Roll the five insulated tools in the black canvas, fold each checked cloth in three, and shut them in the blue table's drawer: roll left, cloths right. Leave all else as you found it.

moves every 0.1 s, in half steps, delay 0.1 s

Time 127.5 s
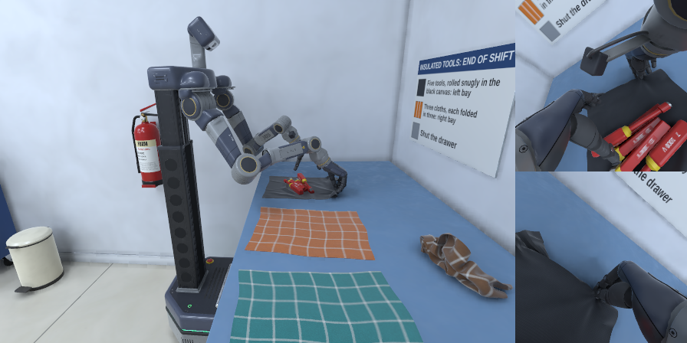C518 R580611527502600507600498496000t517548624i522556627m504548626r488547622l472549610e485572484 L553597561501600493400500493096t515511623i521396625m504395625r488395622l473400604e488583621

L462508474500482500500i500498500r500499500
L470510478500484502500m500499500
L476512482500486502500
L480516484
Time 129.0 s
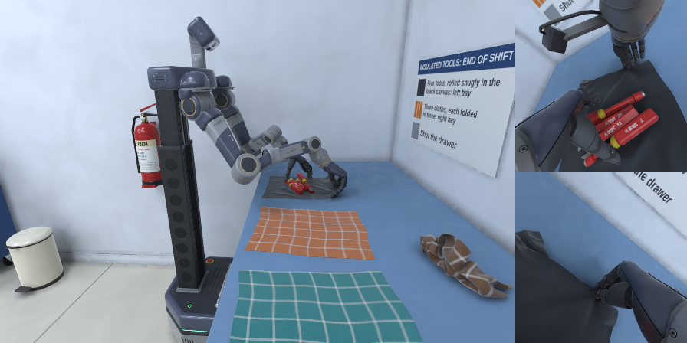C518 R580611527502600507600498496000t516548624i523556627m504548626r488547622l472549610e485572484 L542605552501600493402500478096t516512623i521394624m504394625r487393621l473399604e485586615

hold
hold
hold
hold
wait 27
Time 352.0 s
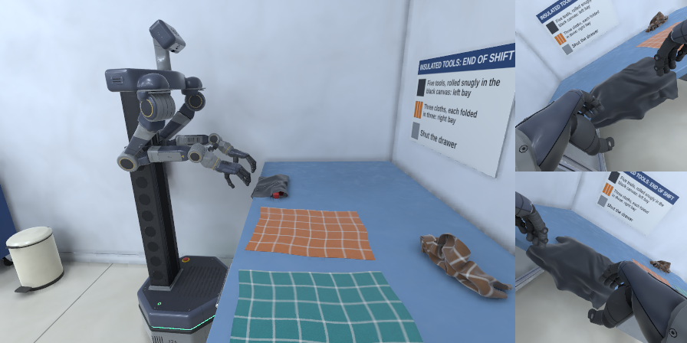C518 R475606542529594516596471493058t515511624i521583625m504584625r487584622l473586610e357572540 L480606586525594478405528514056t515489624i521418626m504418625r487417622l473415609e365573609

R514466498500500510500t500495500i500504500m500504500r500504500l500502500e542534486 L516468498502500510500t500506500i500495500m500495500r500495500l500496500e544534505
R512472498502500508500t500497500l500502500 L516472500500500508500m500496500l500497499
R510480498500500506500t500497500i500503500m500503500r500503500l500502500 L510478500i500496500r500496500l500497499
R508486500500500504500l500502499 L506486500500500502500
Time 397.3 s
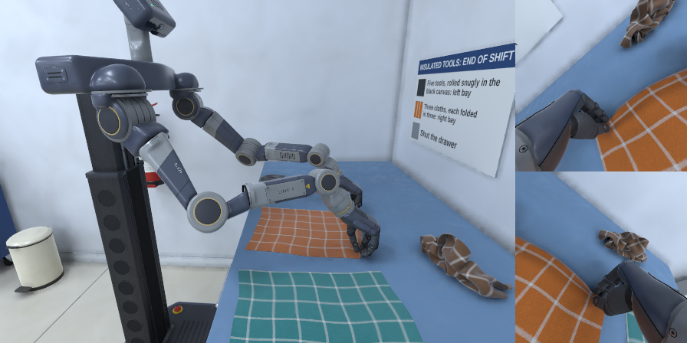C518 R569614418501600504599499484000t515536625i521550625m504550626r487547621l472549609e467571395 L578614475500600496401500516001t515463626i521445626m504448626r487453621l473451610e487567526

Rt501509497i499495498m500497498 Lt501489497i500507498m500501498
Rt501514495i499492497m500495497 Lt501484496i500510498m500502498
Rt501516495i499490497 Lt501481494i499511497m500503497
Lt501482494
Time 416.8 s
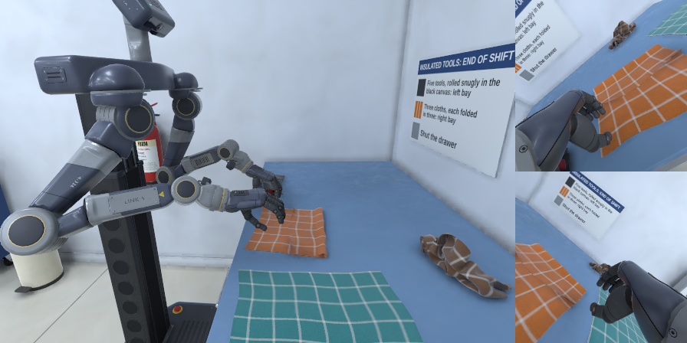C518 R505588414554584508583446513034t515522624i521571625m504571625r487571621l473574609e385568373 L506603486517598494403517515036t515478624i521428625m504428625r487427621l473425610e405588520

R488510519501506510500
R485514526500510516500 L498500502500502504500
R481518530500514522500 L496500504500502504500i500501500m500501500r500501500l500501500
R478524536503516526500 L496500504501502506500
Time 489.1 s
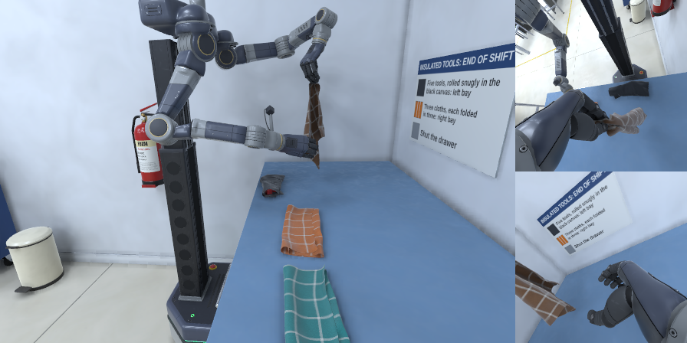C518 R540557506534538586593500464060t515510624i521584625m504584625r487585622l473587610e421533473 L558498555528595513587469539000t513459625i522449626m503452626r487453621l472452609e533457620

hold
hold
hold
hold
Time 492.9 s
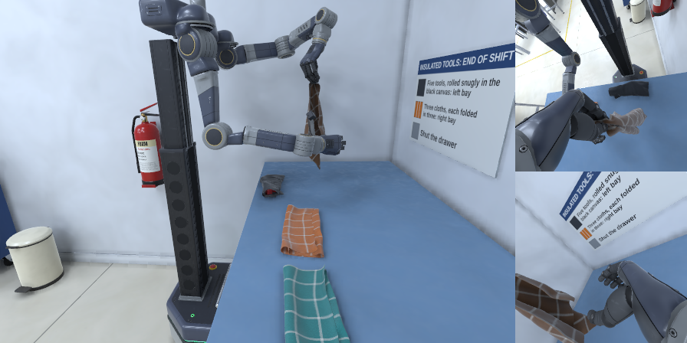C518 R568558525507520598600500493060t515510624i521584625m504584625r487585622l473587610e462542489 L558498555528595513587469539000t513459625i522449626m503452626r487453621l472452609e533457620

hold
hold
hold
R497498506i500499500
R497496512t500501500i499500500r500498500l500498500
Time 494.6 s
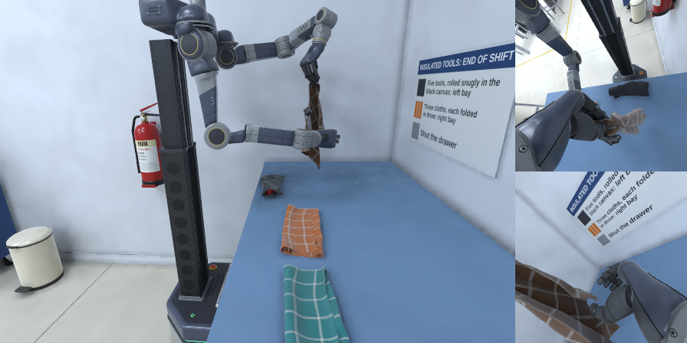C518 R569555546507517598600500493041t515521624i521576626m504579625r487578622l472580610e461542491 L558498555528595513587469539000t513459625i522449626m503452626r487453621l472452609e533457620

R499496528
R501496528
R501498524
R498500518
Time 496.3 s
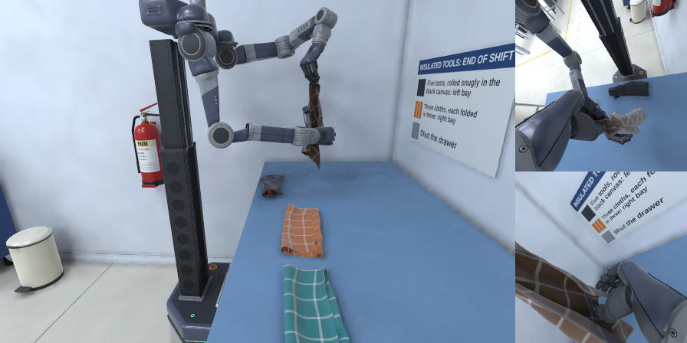C518 R570554557507518598600500493025t515525624i521564626m504566625r487566622l473573610e463542492 L558498555528595513587469539000t513459625i522449626m503452626r487453621l472452609e533457620

Rt500504500i500494500m500495500r500495500l500496500
Rt500504500i500494500m500495500r500495500l500495500
Rt499504500i500494500m500495500r500495500l500495500
Rt499504500i500493500m500494500r500495500l500494500
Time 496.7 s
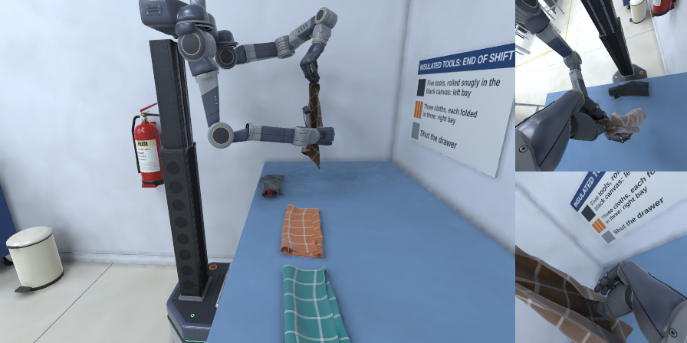C518 R570554557507518598600500493013t516530624i521556626m504560626r487560622l473567610e463542492 L558498555528595513587469539000t513459625i522449626m503452626r487453621l472452609e533457620

Rt500505500i500493499m500494500r500495500l500494500
Rt500505500i500493498m500494500r500494500l500494500
Rt500505500m500494500r500494500l500494500
Rt500505500m500494499r500494500l500494499
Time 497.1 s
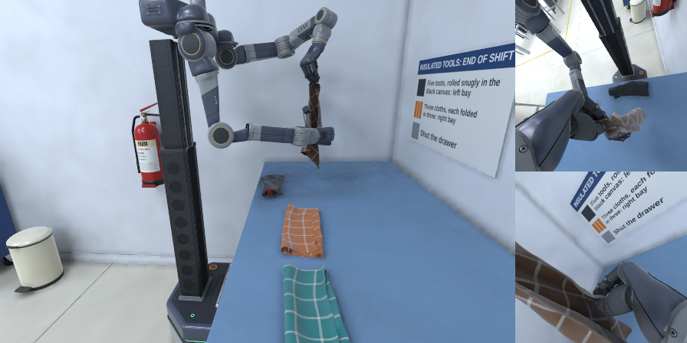C518 R570554557507518598600500493000t515535625i521549625m504552626r487553622l473560610e463542492 L558498555528595513587469539000t513459625i522449626m503452626r487453621l472452609e533457620

Rt500506499r500495500l500494499
Rt500507499l500494500
Rt500504499i499500500m500499500l500494500
Rt501509497i499496499m500498499
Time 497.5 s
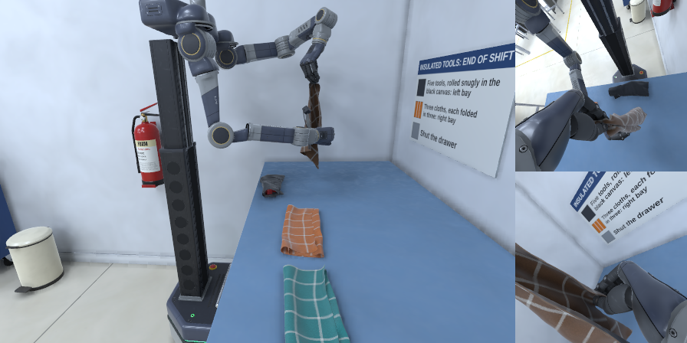C518 R570554557507518598600500493000t515537625i522550625m504549626r487547622l472552609e463542492 L558498555528595513587469539000t513459625i522449626m503452626r487453621l472452609e533457620

R498498498t501515495i499492497m500496498
R497496494498500500500t502517494i499491496m501495497 L498498500
R497496488494502499500 L500498502498498500500
R496494480492502499500m501495498 L500498504498496502500
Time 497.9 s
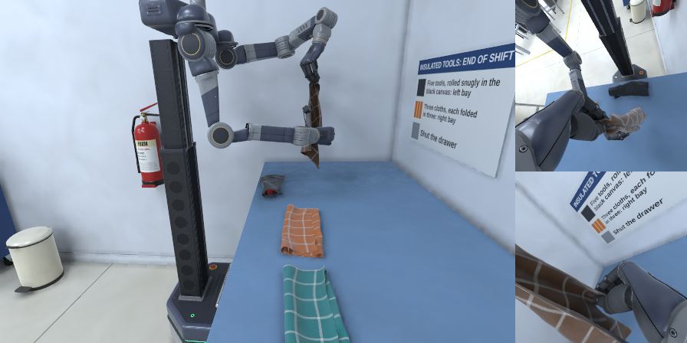C518 R570554556507519598600500493000t515539624i521551626m504549625r487547622l473549609e463542492 L558498555528595513587469539000t513459625i522449626m503452626r487453621l472452609e533457620

R497492474488502497500 L502500504498494502500
R498490466483504496500 L507500505498492504500
R498488462479504496500 L507500505496490504500
R498486460477504496500 L507500505496490504500
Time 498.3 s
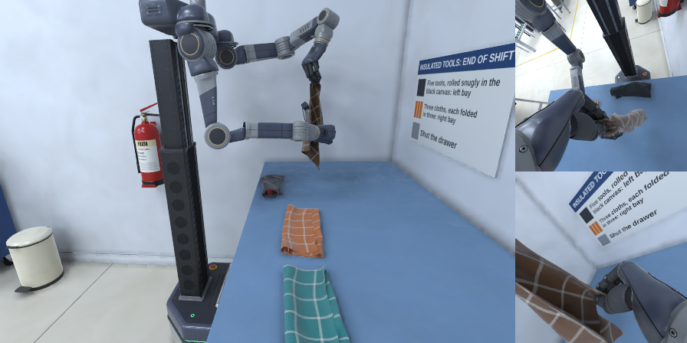C518 R570553549510529595599497490000t515539624i521551625m504549626r487547622l473549609e461542492 L560498556525596513585472544000t513460625i522449626m503452626r487453621l472452609e533458620

R498484460479504496500 L509502507498490504500
R498484460479504496500 L509502507498490504500
R498482462479504496500 L509502507496490504500
R498480464477504496500 L511502507496490504500
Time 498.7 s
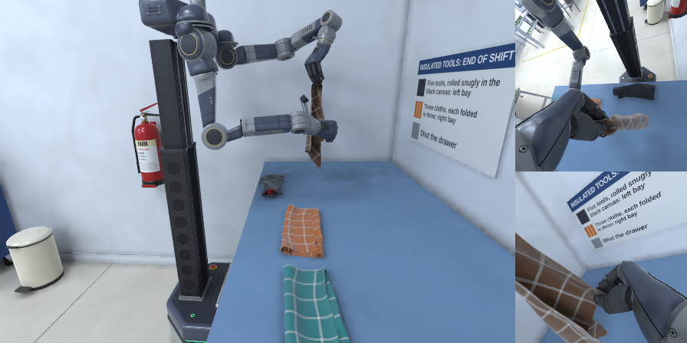C518 R570550540514544589599492488000t515539624i521551626m504549626r487547622l473549609e459543491 L562499557520597512583476551000t513460625i522449626m503452626r487453621l472452609e533459621

R498480464477504496500 L511502507497490506500
R498480464477504496500 L509502507495490507500
R498478464477506494500 L511504507495488507500
R500474464477506494500 L513506509495486507500
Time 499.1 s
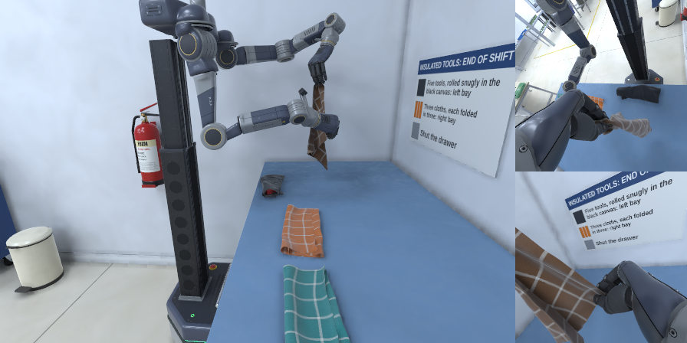C518 R570547532519558579598487486000t515539624i521551626m504549626r487547622l473549609e459543491 L565500559514598510579482558000t513460625i522449626m503452626r487453621l472452609e533461622

R500472466477504496500 L513506509495486507500
R500470466477504496500 L513508509494486505500
R501470468477504496500 L513508509494486505500e499504506
R501470470477504496500e519496486 L513508511493486507500
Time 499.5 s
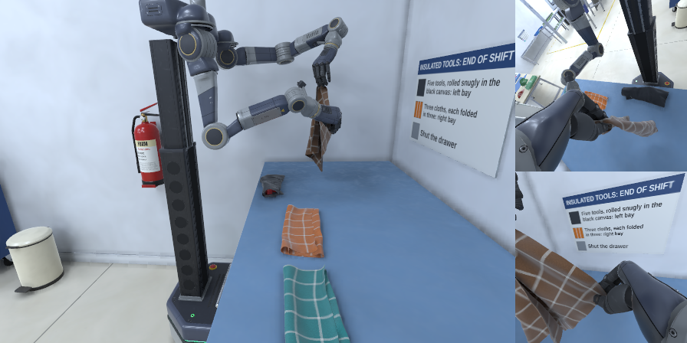C518 R571541524524570567597482485000t515540624i521551626m504549626r487547622l473549609e461542490 L568502560509599507573489567000t513460625i522449626m503452626r487453621l472452609e533464623

R499468472477504494500 L511510511493486507500
R499468476475506495500 L513512509495486507500
R502466480475506497500 L513510507494486505500
R500466482475504497500 L513512507492486505500
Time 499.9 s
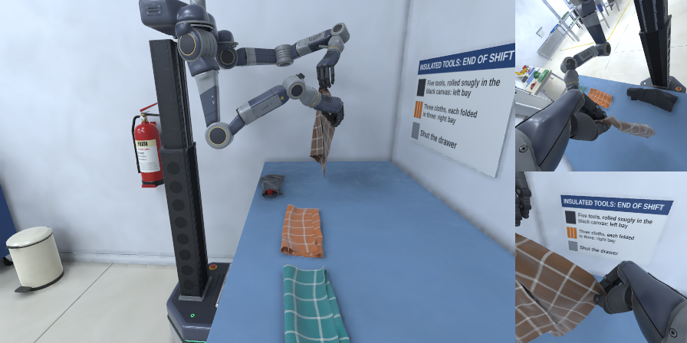C518 R571535517529580552596476485000t515540624i521551626m504549626r487547622l473549609e464542488 L571504562503600503566496575000t513459625i522449626m503452626r487453621l472452609e532466625

R500462484475504495500 L513514509490486505500
R499462486473506495500 L515516508490484505500
R499460486473506495500 L513518509490484505500
R501458488473506495500 L513520509491484507500
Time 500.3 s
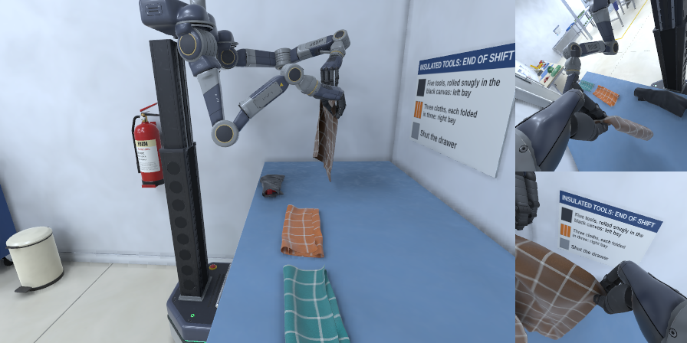C518 R572527513533588535594470487000t515540624i521551626m504549626r487547622l473549609e469540486 L575508563499600496557504582000t513459625i522449626m503452626r487453621l472452609e532470627

R501458490474506497500 L515520508493484507500e498510502
R499460492475504497500 L513520507492486505500
R499466494479504496500 L511518505494488503500
R500474496486502498500 L506512503496492502500
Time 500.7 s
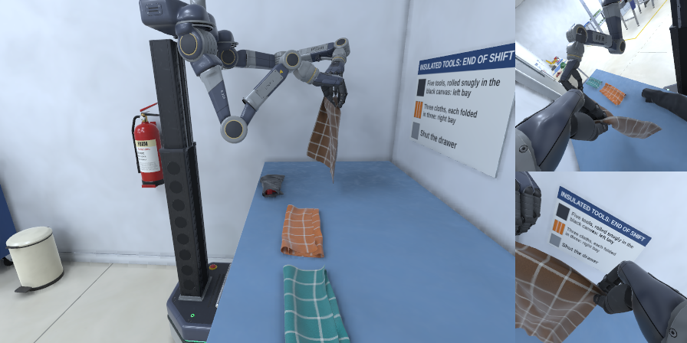C518 R573519510537591516593464489000t515540624i521551626m504549626r487547622l473549609e477537484 L578513565495599490547512588000t513459625i522449626m503452626r487453621l472452609e531473628

R498482496492502499500 L502508504496496500500
R498490496496502498500 L498504502498498500500
hold
hold
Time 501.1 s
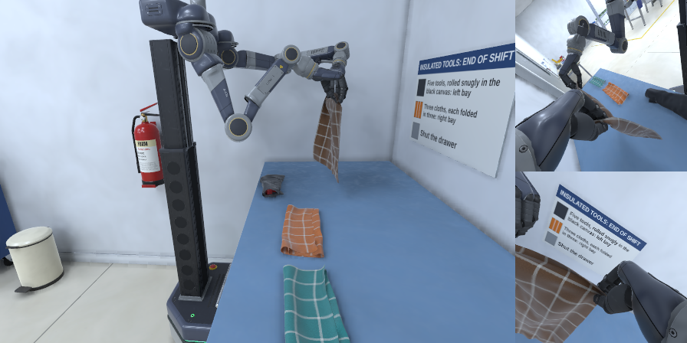C518 R573516509538592510592463490000t515540624i521551626m504549626r487547622l473549609e480536484 L579514565494599487544514589000t514459625i522449626m503452626r487453621l472452609e530476629

hold
R500498498 L500498500504502498500
R504498498 L504496500507504493500
R510496497500500498500 L508494497511508489500
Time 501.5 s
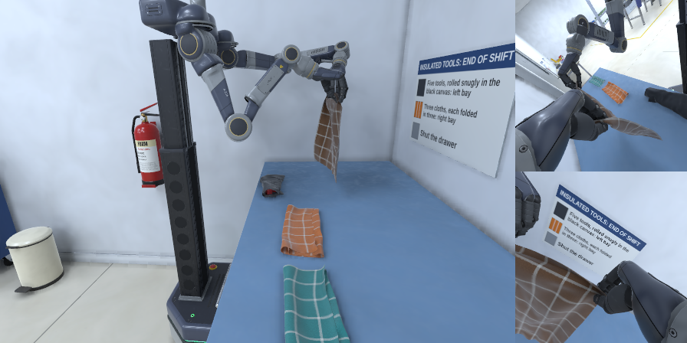C518 R573516509538592510592463490000t515540624i521551626m504549626r487547622l473549609e481536483 L580514565495599489544512589000t514459625i522449626m503452626r487453621l472452609e531475629

R516494496500500496500 L512494497513512487500
R520492496500500496500 L516492496516516484500
R522492496498500496500 L517492494520518482500
R523492493498500496500 L520492496520518480500
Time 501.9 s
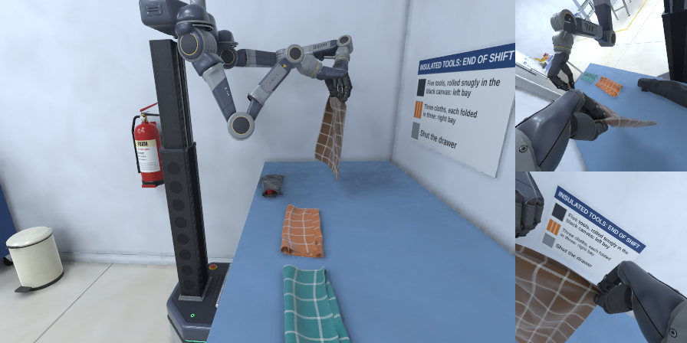C518 R578514509540591509591461490000t515540624i521551626m504549626r487547622l473549609e483534483 L584513565505600499554498584000t514459625i522448626m503452626r487453621l472452609e533471624

R523492493500500496500 L520492496520518480500
R524490495499500494500 L520494498522518480500
R524490495499502494500 L518494498522518480500
R523492493500502496500 L518494498520518480500
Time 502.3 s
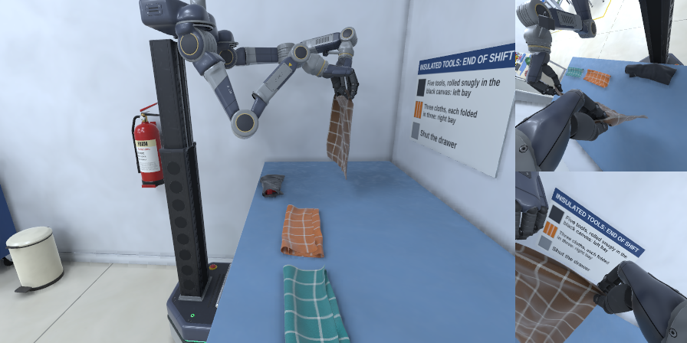C518 R583513509543590508590458491000t515540624i521551626m504549626r487547622l473549609e486533483 L590512564521597512563477574000t514459624i522448626m503452626r487453621l472452609e535465616

R523492493500500496500e515488490 L520494498520518480500
R523492493500500496500e515490490 L520494500522518480500
R523492493499502494500e513490495 L520494500522516480500
R523492493499502494500 L520496500520516480500
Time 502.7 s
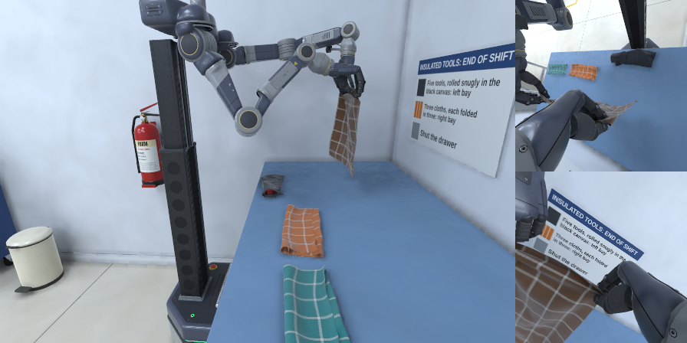C518 R589511508546589507589455491000t515540624i521551625m504549626r487547622l473549609e489530481 L595510563537590523567457561000t513458624i522448626m503451626r487453621l472452609e535461610

R523490493 L520494500520518480500
R523490493500500496500 L520496500520518478500
R523492493497500494500 L520496502520518480500e498484480
R519492494 L516496502518516482500
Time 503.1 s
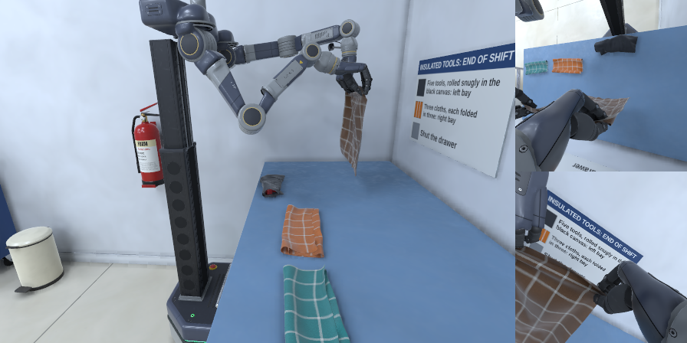C518 R595510507548587506587452491000t515540624i521551625m504549626r487547622l473549609e492528481 L601509562554579529566439544000t513458624i522448626m503451626r487453621l472452609e535458605

R515492494500502496500 L515496504516512484500
R512496495 L509500505513508489500
R508496495500500498500 L505500506509506493500
hold
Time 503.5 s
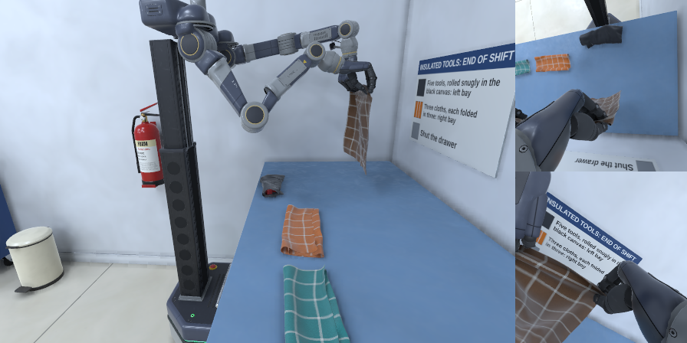C518 R599509507550586505586451491000t516540624i521551626m504549626r487547622l473549609e494527481 L604508562564571531563429532000t513458624i522448626m503452626r487453621l472452609e535456603

R499498494 L499500506502500498500
L499500506
hold
R497500494
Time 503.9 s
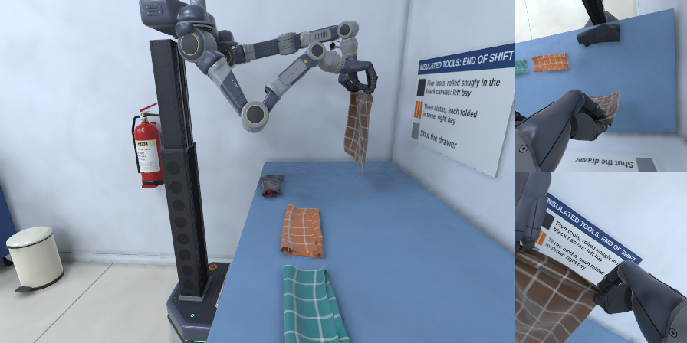C518 R599508507550586505586450491000t516540624i521551626m504549626r487547622l473549609e495527481 L605508562565569531562428531000t513458624i522448626m503452626r487453621l472452609e535455603

R497508494e500508498 L497510506e502512496
R497522494e500522498 L497524506e502528496
R497538494e500536498 L499540508e502542496
R499550494e496544500 L499552508e502550496
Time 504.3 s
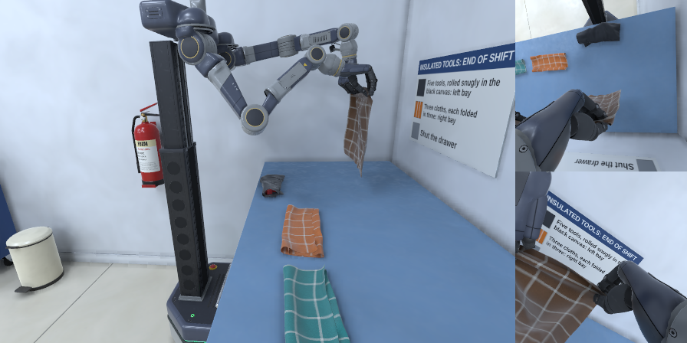C518 R599512507550586505586450491000t516540624i521551626m504549626r487547622l473549609e494529481 L605512562565569531562428531000t513458624i522448626m503452626r487453621l472452609e535458603

R499550494e496544500 L497552506e502550498
R498542496e500540498 L497544506e502544498
R496538496e500540498 L497540508e500542496
R495536494e502540498 L497538506e500544496
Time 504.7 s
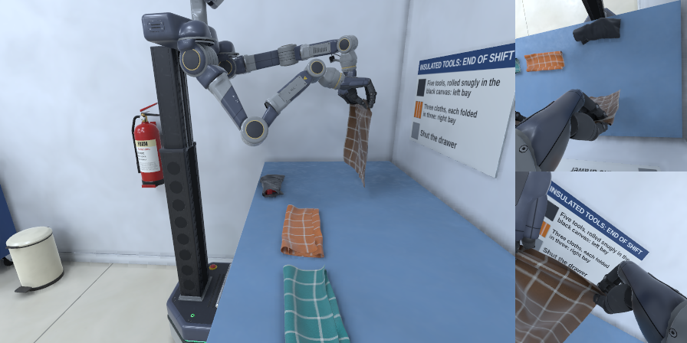C518 R599523507550586505586450491000t516540624i521551626m504549626r487547622l473549609e494539481 L605522562565569531562428531000t513458624i522448626m503452626r487453621l472452609e535468603

R497536494e504538498 L497538506e499544494
R499528494e508534497 L497530506e499538494
Re506518497 L499514506
hold
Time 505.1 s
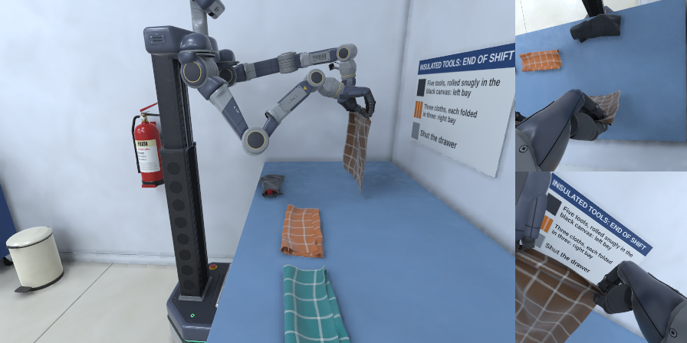C518 R599530507550586505586450491000t516540624i521551626m504549626r487547622l473549609e494547481 L605529562565569531562428531000t513458624i522448626m503452626r487453621l472452609e535476603

hold
hold
L497502508
hold
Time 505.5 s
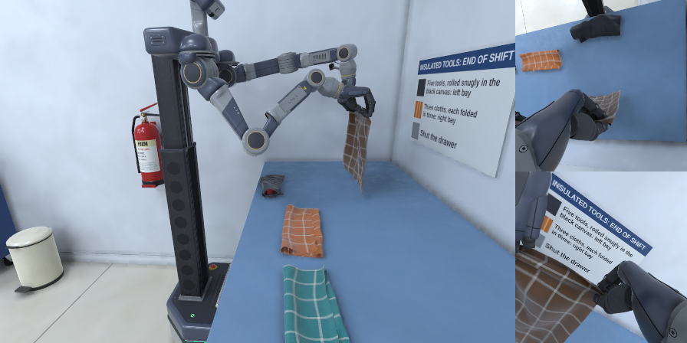C518 R599529507550586505586450491000t516540624i521551626m504549626r487547622l473549609e495548481 L605529562565569531562428531000t513458624i522448626m503452626r487453621l472452609e535476603

hold
R497498494e508506497 Le499510494
Re514512497 L497500506e499516492
Re516514496 Le499518490
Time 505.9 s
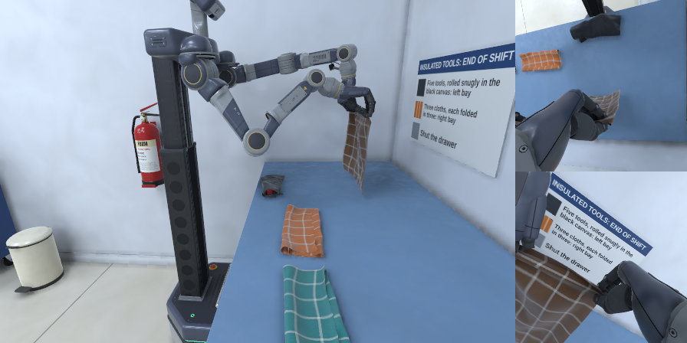C518 R599530507550586505586450491000t516540624i521551626m504549626r487547622l473549609e495548481 L605529562565570531562428531000t513458624i522448626m503452626r487453621l472452609e535477603

Re518514496 Le497518490
Re522516496 Le497522488
Re522516496 Le497524486
Re522516496 Le497524486
